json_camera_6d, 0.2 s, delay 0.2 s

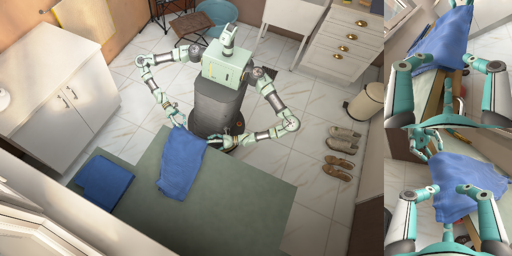R -73 -17 1584, 58 80 -16, -81 56 -17, 38, tips 0 -28 147, 23 13 147, -24 14 147. L 114 97 1545, -98 10 19, 5 -75 66, 67, tips 0 41 146, 36 -20 146, -36 -20 147. Base. Camera 2183, 0 -49 -87
{"right": {"position": [-0.073, -0.017, 1.584], "rotation": [0.041, -0.228, -0.973, -0.813, 0.558, -0.165], "gripper": 0.038, "thumb": [0.000, -0.028, 0.147], "index": [0.023, 0.013, 0.147], "middle": [-0.024, 0.014, 0.147]}, "left": {"position": [0.114, 0.097, 1.545], "rotation": [-0.207, -0.649, -0.732, 0.048, -0.754, 0.655], "gripper": 0.067, "thumb": [0.000, 0.041, 0.146], "index": [0.036, -0.020, 0.146], "middle": [-0.036, -0.020, 0.147]}, "base": [0.000, 0.000, 0.000]}

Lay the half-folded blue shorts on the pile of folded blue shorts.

{"right": {"position": [-0.076, -0.014, 1.588], "rotation": [0.041, -0.229, -0.973, -0.813, 0.558, -0.166], "gripper": 0.016, "thumb": [0.000, -0.021, 0.146], "index": [0.016, 0.010, 0.146], "middle": [-0.018, 0.010, 0.146]}, "left": {"position": [0.114, 0.097, 1.545], "rotation": [-0.207, -0.649, -0.732, 0.048, -0.754, 0.655], "gripper": 0.066, "thumb": [0.000, 0.041, 0.146], "index": [0.035, -0.020, 0.146], "middle": [-0.036, -0.021, 0.147]}, "base": [0.000, 0.000, 0.000]}
